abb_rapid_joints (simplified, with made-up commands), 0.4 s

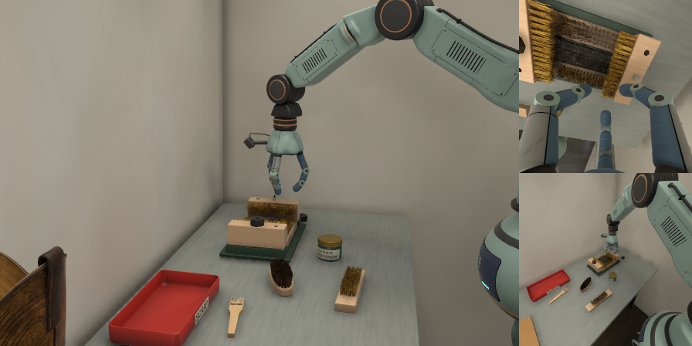R joints 26 49 73 2 53 79, 552 -276 134, 0 -1 -100, -28 -96 1, 47, tips 0 -32 146, 27 16 147, -27 16 146. Torso joints 318. Base. Camera 357 1185 529, 17 -96 -24, -98 -18 1
MoveAbsJ [26.3,49.3,73.2,2.1,53.3,78.9], v10, fine, tool0;
g_MoveTo 47.5;
Set_thumb [0.0,-32.0,146.4];
Set_index [27.3,16.1,146.6];
Set_middle [-27.1,16.1,146.1];
Set_torso [317.8];
Set_base [0.0,0.0,0.0];

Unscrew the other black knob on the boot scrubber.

MoveAbsJ [17.1,47.1,76.8,1.6,51.9,131.6], v300, fine, tool0;
g_MoveTo 47.9;
Set_thumb [0.0,-32.8,146.3];
Set_index [27.3,16.2,146.5];
Set_middle [-28.0,16.6,146.1];
Set_base [0.0,0.1,0.0];
